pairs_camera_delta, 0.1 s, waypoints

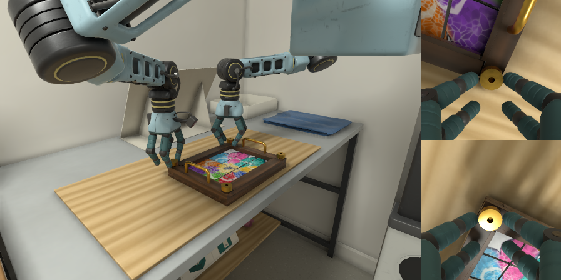R 61 -1 811, 1 94 34, 96 9 -28, 25, tips 18 -21 131, 19 20 131, -19 21 131, -19 -20 131. L -116 51 674, 1 94 34, -39 32 -86, 25, tips 19 21 131, 19 -21 131, -19 -20 131, -19 20 131. Base. Camera 332, -1 -94 -34

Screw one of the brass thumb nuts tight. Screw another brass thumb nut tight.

R: position x=-2 y=+0 z=+1 rotation rx=+0.1 ry=+6.0 rz=+2.1 grip=-9 thumb thumb_x=+0 thumb_y=+4 thumb_z=+1 index index_x=+0 index_y=-6 index_z=+0 middle middle_x=+0 middle_y=-5 middle_z=+0 ring ring_x=+0 ring_y=+4 ring_z=+1 | L: position x=+1 y=+0 z=+1 rotation rx=+0.0 ry=+6.5 rz=+2.3 grip=-10 thumb thumb_x=+0 thumb_y=-6 thumb_z=+0 index index_x=+0 index_y=+5 index_z=+0 middle middle_x=+0 middle_y=+4 middle_z=+0 ring ring_x=+0 ring_y=-4 ring_z=+0 | base forward=+0 left=+0 turn_left=+0.0
